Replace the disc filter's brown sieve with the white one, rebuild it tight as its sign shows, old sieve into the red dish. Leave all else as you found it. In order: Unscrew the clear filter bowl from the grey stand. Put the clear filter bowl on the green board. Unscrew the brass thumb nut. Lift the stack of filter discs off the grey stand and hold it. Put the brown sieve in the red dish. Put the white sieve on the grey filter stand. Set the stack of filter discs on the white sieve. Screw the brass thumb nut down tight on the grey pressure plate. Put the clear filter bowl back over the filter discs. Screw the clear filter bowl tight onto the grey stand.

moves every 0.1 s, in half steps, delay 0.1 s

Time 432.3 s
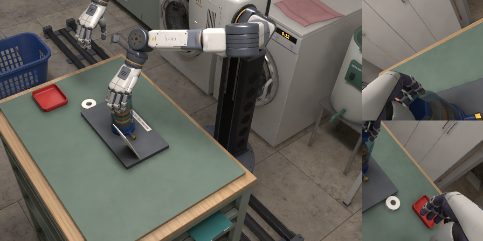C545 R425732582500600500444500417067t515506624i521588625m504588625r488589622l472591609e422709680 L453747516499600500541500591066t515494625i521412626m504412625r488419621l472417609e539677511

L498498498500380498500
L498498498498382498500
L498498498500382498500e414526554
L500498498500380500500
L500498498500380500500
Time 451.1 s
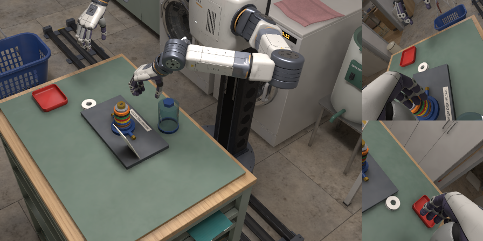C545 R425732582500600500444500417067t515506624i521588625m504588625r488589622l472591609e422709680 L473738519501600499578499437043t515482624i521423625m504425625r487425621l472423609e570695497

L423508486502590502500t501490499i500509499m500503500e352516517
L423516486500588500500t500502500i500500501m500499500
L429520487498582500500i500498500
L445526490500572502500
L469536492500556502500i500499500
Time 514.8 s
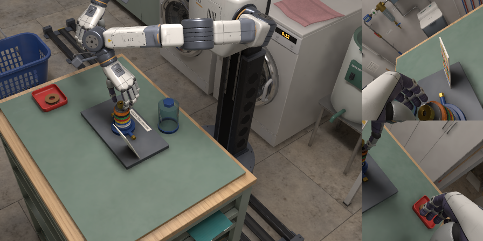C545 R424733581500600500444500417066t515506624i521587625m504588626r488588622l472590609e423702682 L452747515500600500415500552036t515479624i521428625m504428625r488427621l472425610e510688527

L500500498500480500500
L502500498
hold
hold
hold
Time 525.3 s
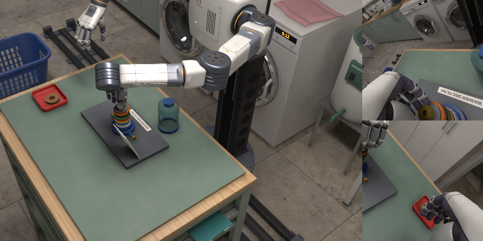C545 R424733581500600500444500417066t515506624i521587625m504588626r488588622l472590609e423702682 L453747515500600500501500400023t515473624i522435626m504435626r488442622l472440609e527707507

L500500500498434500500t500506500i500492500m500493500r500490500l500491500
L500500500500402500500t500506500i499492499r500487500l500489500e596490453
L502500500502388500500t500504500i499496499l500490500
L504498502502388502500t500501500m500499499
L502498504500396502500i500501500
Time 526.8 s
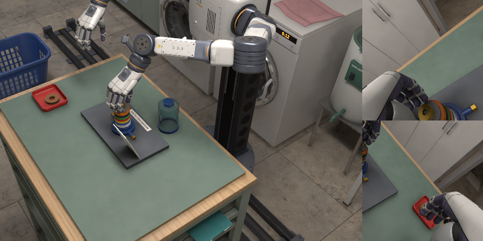C545 R424733581500600500444500417066t515506624i521587625m504588626r488588622l472590609e423702682 L453748516500600501563500578035t515478624i521428625m504428625r488428622l472426609e545685504

L496500500500382498500e402482553
L498500500500382498500e401482563
L500500500500380498500
L500502500500382498500e413512560
L500502500500382498500e422518558
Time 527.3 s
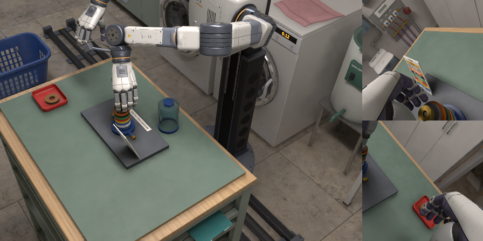C545 R424733581500600500444500417066t515506624i521587625m504588625r488588622l472590609e423702682 L452747515499600500464500593035t515478624i521428625m504428625r488428622l472426609e522684518

L500500500500380498500
L502500500500384500500e438530548
L502502500500418500500e459512539
L500498498500462500500
L500498500
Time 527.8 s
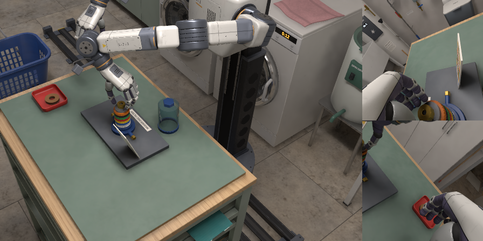C545 R424733581500600500444500417066t515506624i521587625m504588626r488588622l472590609e423702682 L452747515500600499408500538035t515478624i521428625m504428625r488428622l472426609e509688529

hold
hold
hold
hold
L500502500
hold
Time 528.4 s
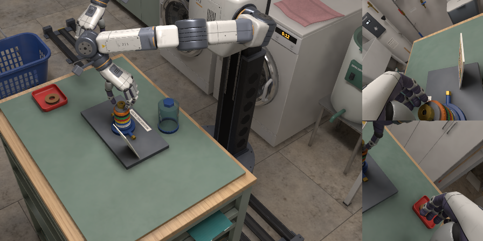C545 R424733581500600500444500417066t515506624i521587625m504588626r488588622l472590609e423702682 L452747515500600500408500538035t515478624i521428625m504428625r488428622l472426609e509688529

hold
hold
L500500500500502500500t500492500i500507500m500508500r500509500l500509500
L500500500500506500500t500488500i500511500m500511500r500512500l500512500
L500500500500512500500t500489500i500511500m500511500r500511500l500511500
L500500500500524500500t501500500i499500500m500499500r500502500l500502500
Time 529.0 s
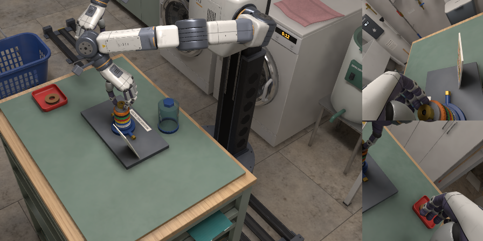C545 R424733581500600500444500417066t515506624i521587625m504588626r488588622l472590609e423702682 L452748515500600500409500542022t515472625i522435626m504435626r488439622l472437609e509688528

L500500500500548500500t501494498i499501499m500499499
L498502500500574500500t501488495i499504497m500500498e536464481
L500500502500598500500t500486496i500506498m500503499
L502500502500614500500t499486496i500508498m501506498r500502500l501502500
L502498500500622500500t499487497e582464450
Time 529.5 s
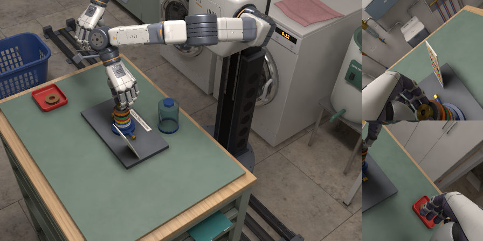C545 R424733581500600500444500417066t515506624i521587625m504588626r488588622l472590609e423702682 L452748516500600500460500591020t516469624i521434625m504434625r488437622l472436609e520680522

L502498500500620500500
L502500500500622500500e596488443
L502500500502622500500t498486496m500505499
L504500500502620500500e601522441
L504500498500616502500
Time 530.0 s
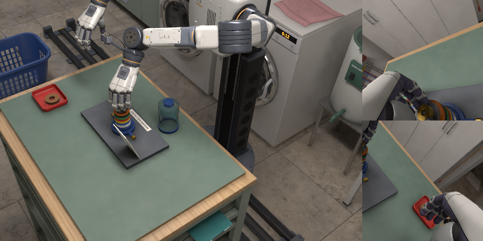C545 R424733581500600500444500417066t515506624i521587625m504588625r488588622l472590609e423702682 L452748516501600500563499578020t516470624i521435625m504434625r488439622l473438609e544679507

L502500498500604502500
L502500496502592502500e554538470
L502500496502584500500
L500500496502580500500
L500500496502580500500e510566479
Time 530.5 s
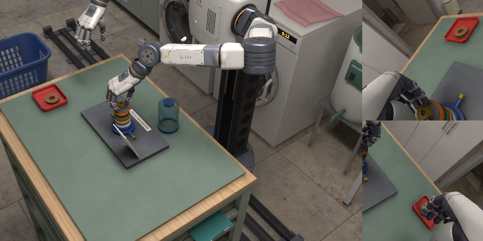C545 R424733581500600500444500417066t515506624i521587625m504588626r488588622l472590609e423702682 L453748516501600499600499504020t515470624i521435625m504434626r488439622l473438609e557689500

L500500496502580500500e495576482
L500500494502584500500
L498500496502586500500
L498500496500594500500
L498500496500606500500
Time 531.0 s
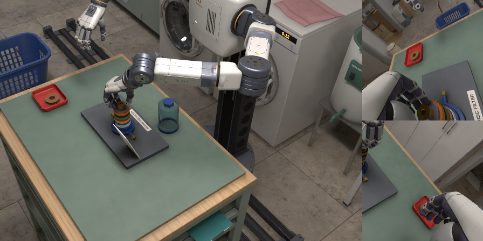C545 R424733581500600500444500417066t515506624i521587625m504588626r488588622l472590609e423702682 L453748516500600499575499433020t516470624i521435625m504434626r488439622l473438609e550704498

L498500496502616498500e395520536
L496502496502624498500t498488496m501506497
L496500498500610498500
L498500500500564498500
hold
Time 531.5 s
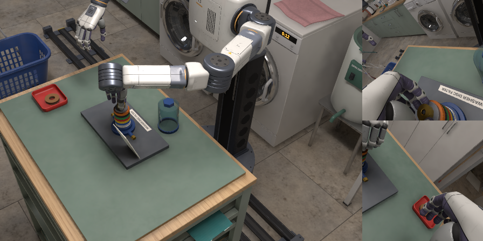C545 R424733581500600500444500417066t515506624i521587625m504588625r488588622l472590609e423702682 L453748515499600500493500400020t516470624i521435625m504434625r488439622l473438609e526708508

hold
L500498502500500498500
L498500502
hold
L498498502500498500500t498492498i500504499m500504499
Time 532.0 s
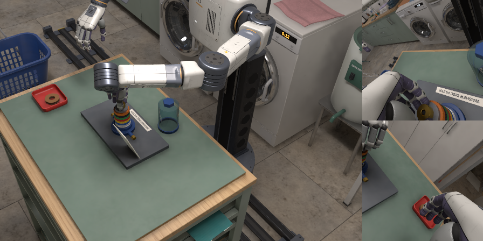C545 R424733581500600500444500417066t515506624i521587625m504588625r488588622l472590609e423702682 L453748515500600500492500400020t515470624i521435625m504434625r488439622l473438609e525708509

L498498502500492500500t500498500i500501500m500501500e506492496
L498500500500486500500t500501500i500498500m500498500r500498500l500498500
L498500500500476500500t500503500i500496500m500496500r500496500l500496500
L500500500500460500500t500506500i500494500m500494500r500492500l500492500
L500500502500426500500t500507500i499494500m500496500r500490500l500490500e573496459
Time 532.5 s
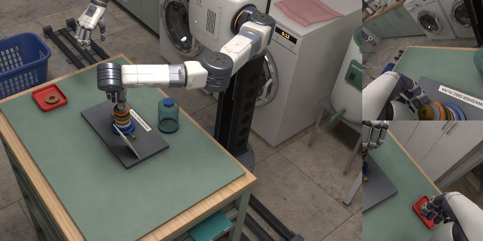C545 R424733581500600500444500417066t515506624i521587625m504588626r488588622l472590609e423702682 L453748515500600500510500401028t515474624i522431625m504430625r488435622l473434609e530707506

L502500500500398500500t500505500i499497500
L504500500502386500500t500502500
L502498502502390502500e596476471
L500500504500400502500
L498498504500408502500e552448496
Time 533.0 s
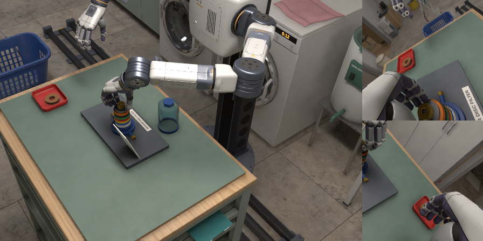C545 R424733581500600500444500417066t515506624i521587625m504588626r488588622l472590609e423702682 L453748515501600499586499449035t515478624i521428625m504428625r488428622l473426609e553702497

L498500504500414502500
L498498502500418502500e515440511
L500500500502418500500
L498500500502416500500
L498502502500412500500e469484512
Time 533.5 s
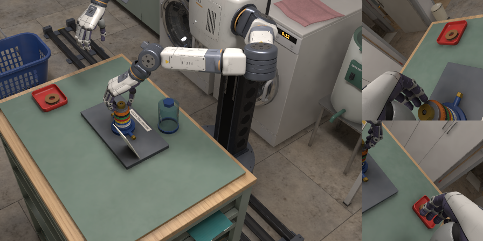C545 R424733581500600500444500417066t515506624i521587625m504588626r488588622l472590609e423702682 L453748516500600500598500521035t515478624i521428625m504428625r488428622l473426609e556688500

L496500500500408500500
L496500500500400500500
L496498500500390500500
L496500500500382500500
L498500500500382498500e402482555
